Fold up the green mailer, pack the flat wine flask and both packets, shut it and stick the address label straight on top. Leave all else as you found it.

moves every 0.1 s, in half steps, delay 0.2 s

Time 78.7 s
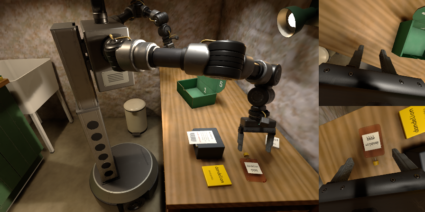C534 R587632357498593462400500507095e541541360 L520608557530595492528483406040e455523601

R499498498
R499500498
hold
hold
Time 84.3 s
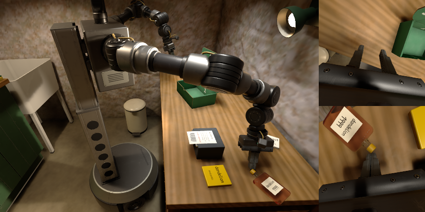C534 R586648349497593463400500508000e540550358 L520608557530595492528483406040e455523601

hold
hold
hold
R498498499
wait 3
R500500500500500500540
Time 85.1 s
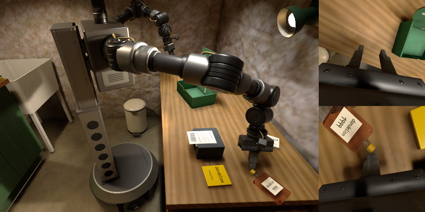C534 R586648349497593463400500508000e540550358 L520608557530595492528483406040e455523601

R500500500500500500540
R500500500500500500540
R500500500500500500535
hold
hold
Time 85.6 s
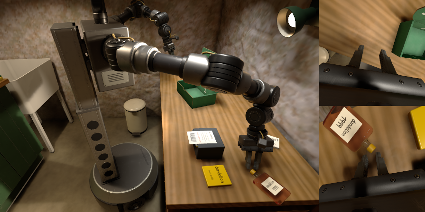C534 R586648349497593463400500508028e540550358 L520608557530595492528483406040e455523601

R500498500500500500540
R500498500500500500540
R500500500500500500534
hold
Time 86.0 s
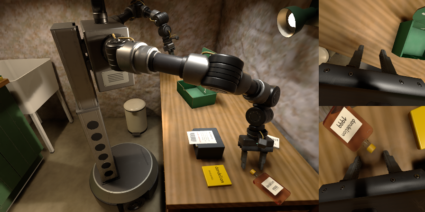C534 R586648349497593463400500508062e540550358 L520608557530595492528483406040e455523601

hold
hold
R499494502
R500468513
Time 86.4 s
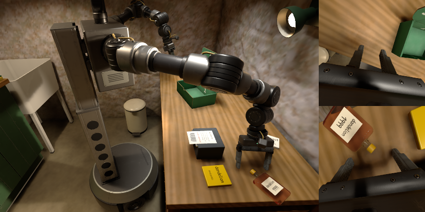C534 R586648349497593463400500508096e540550358 L520608557530595492528483406040e455523601

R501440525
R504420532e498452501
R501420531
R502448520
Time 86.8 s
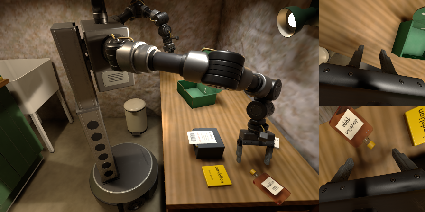C534 R586640352497593463400500508096e540547358 L520608557530595492528483406040e455523601

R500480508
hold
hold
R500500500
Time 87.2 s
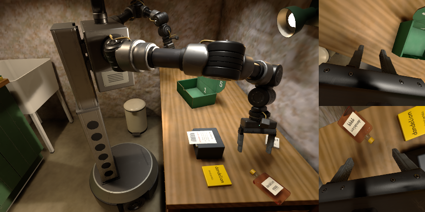C534 R586631356497593463400500508096e540541358 L520608557530595492528483406040e455523601

R501498496500494500500
R508498464502466499500
R513500427504434499500
R516502403502414499500
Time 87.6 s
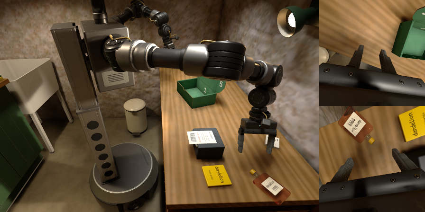C534 R587631355498593463400500505096e540541358 L520608558530595492528483406040e455523601

R515502405498416499500e426520408
R510498438498444499500
R504498474498476499500
hold
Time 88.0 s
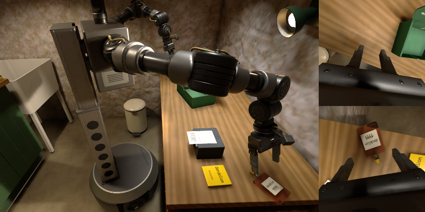C534 R590632337517593467412500453096e528542342 L520608557530595492528483406040e455523601

hold
hold
R505526490500498500500e502516501
R509554483e506532505
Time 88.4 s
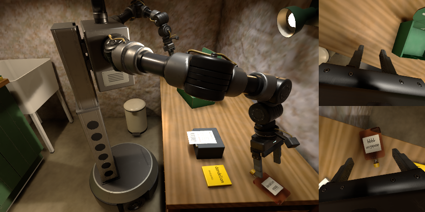C534 R590631336519593468414500449096e525544338 L520608558530595492528483406040e455523601

R512568478500498500500e511534509
R514562479500498500496e510528514
R511548482
R507536488
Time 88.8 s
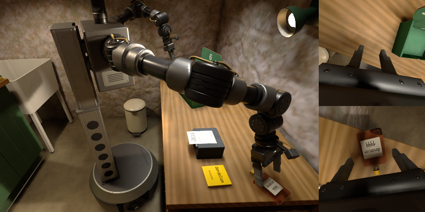C534 R592641333519593468415500448096e526548340 L520608557530595492528483406040e455523601

R503518495
R499508498499500498496
R500500500
R500500500500500500496
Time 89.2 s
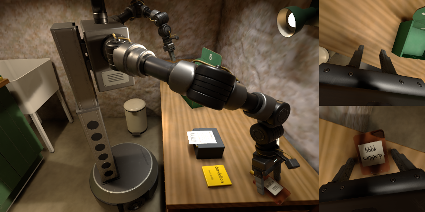C534 R594648331520593468415500447088e528552342 L520608557530595492528483406040e455523601

R500498500
R498500501500500500496
hold
R500500500500500500496
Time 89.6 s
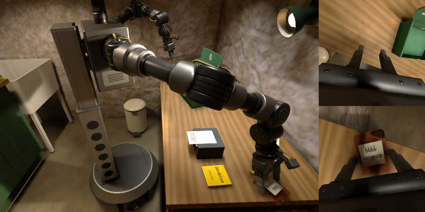C534 R594648331520593468415500447080e528552342 L520608557530595492528483406040e455523601

hold
R500498500500500500496
hold
R500498500500500500496
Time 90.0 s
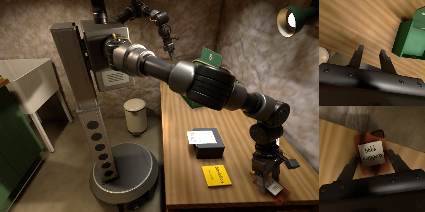C534 R594648330520593468415500447072e528552342 L520608557530595492528483406040e455523601

R500500500
R500500500500500500496
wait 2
R497466505
R494436514500498500500
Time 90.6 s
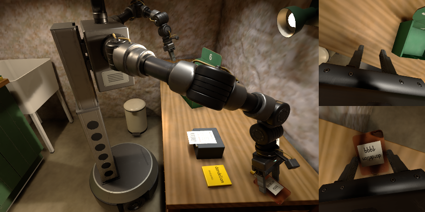C534 R594648330520593468415500447072e528552342 L520608557530595492528483406040e455523601

R482424551502488501500
R465434590503478503500
R454444615504474505500
R452448623504472505500
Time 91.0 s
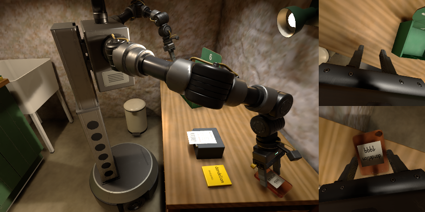C534 R592639334521593469417500445072e525548339 L520608557530595492528483406040e455523601

R450450624504472505500e507476508
R452450623503470503500e513470515
R453452625503470503500e523460526
R454458629503470503500e534450544
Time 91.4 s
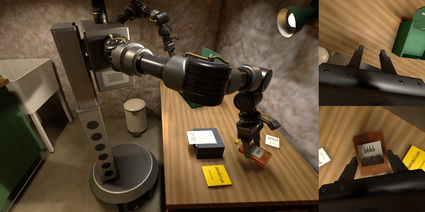C534 R583628357523594475428499430072e524544337 L520608557530595492528483406040e455523601

R459468632503470503500e543448558
R466478634503470503500e550448573
R469490637503470503500e555448590
R471498638501472502500
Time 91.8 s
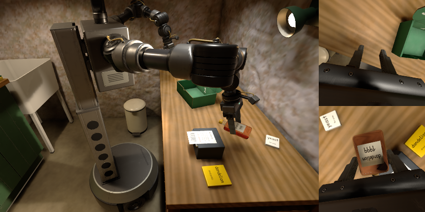C534 R574620382526595482444500417072e530536345 L520608557530595492528483406040e455523601

R474502640500472500500
R477502643502470499500
R476504641502470499500
R476504639502470499500e537488620
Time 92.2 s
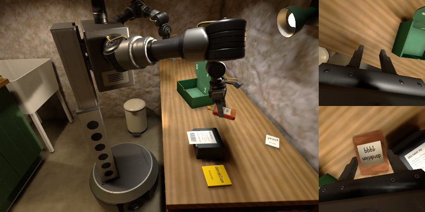C534 R569619409529595488462500408072e541528364 L520608557530595492528483406040e455523601

R476504639502470499500e529488623
R477502637502470499500e520492619
R478502639501472498500e514498621
R478502639501472496500e507502624
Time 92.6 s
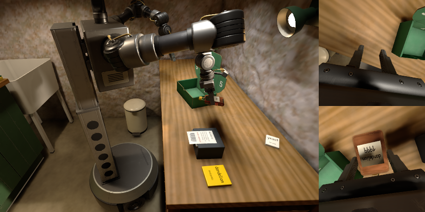C534 R564620437531595494481500402072e549526388 L520608557530595492528483406040e455523601

R478502641501470496500e498504624
R476504639501470496500e491506620
R478502639501470496500e483506616
R477502637501472496500e478508611
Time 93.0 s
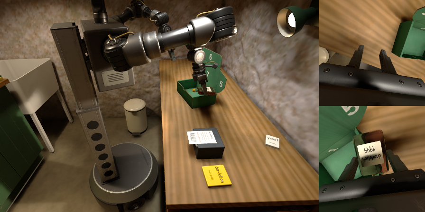C534 R560621464533594501501501400072e550526413 L520608557530595492528483406040e455523601

R477502637502472493500e471510609
R477500630502472493500
R484500584501482496500
R494498533
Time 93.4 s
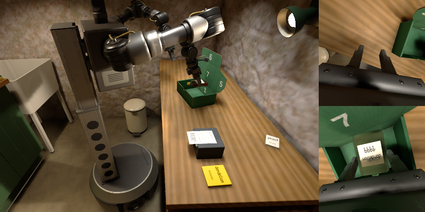C534 R555622492535593508521500402072e546528436 L520608557530595492528483406040e455523601

hold
hold
R501498498
R502512499499498498500
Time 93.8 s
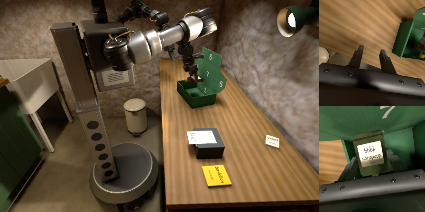C534 R553622503536593511529500404072e543529444 L520608558530595492528483406040e455523601

R502538499499496498500
R501562498
R503572497
R502572499
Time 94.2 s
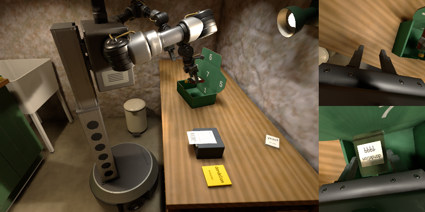C534 R553625503536593511530500405072e543531444 L520608558530595492528483406040e455523601

R500574500
R496562501
R498546499e499532509
R499526498500500500510e498514507
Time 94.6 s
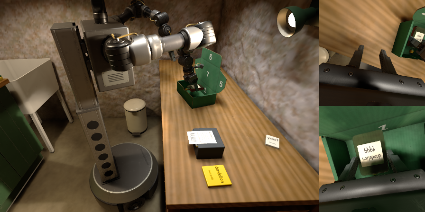C534 R554640503536593511530500405072e544543446 L520608557530595492528483406040e455523601

R499508498500500500509
hold
hold
hold
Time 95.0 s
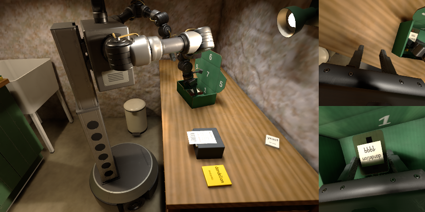C534 R553647503536593511530500405072e544547447 L520608557530595492528483406040e455523601

hold
hold
R500454500
R500408500
R501380498
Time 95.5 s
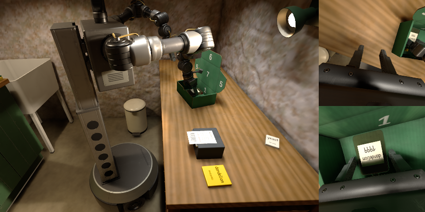C534 R553646503536593511530500405081e544547447 L520608557530595492528483406040e455523601

R503390482500502500500
R513428441501510502500e512440442
R523468399501518504503e525466411
R530496367500522506500e530484388
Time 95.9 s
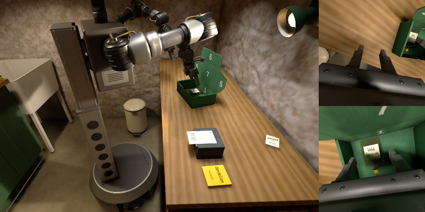C534 R554625501536592512530500404081e544533443 L520608558530595492528483406040e455523601

R533500362500524506504
R532502358500524506500
R531500361500524506500
R534500364499524504500e504498375
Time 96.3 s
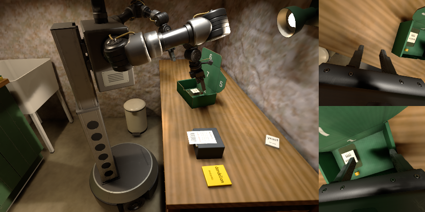C534 R560623475534594507515502401085e549528423 L520608557530595492528483406040e455523601

R539502367499526504500e496500378
R551508373499526504500e490506386
R564512382501524504503
R580516392499524502500
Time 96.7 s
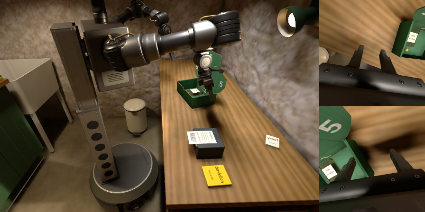C534 R567623448532595501498502400085e550528398 L520608557530595492528483406040e455523601

R592518397499524502505
R597520401499524502500
R600520402501524502500
R599520401499526502500
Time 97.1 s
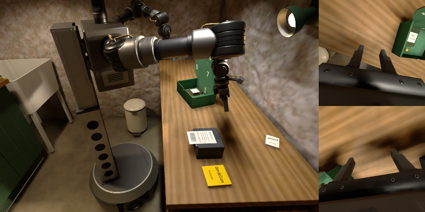C534 R583627427529596496481502402090e548532379 L520608557530595492528483406040e455523601

R597520401498526501500
R600520402498524501500
R600520404498524499503
R600520404498524499500
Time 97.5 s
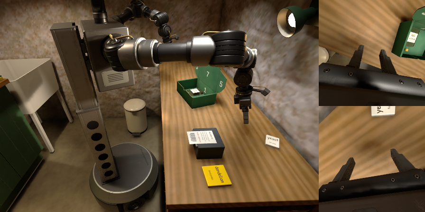C534 R603631407526596491464501407090e547537374 L520608557530595492528483406040e455523601

R591520409498524499500
R561512441
R527504479499506498500
hold
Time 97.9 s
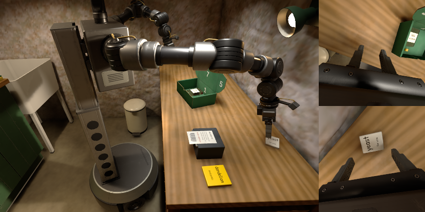C534 R622635388524596486450500414093e550545380 L520608557530595492528483406040e455523601

hold
hold
hold
R501500502
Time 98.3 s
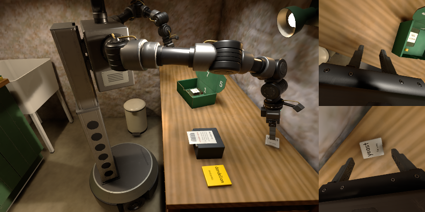C534 R623635387524596486449500414093e550547383 L520608557530595492528483406040e455523601

hold
hold
hold
R508534498
R515566493501500502497
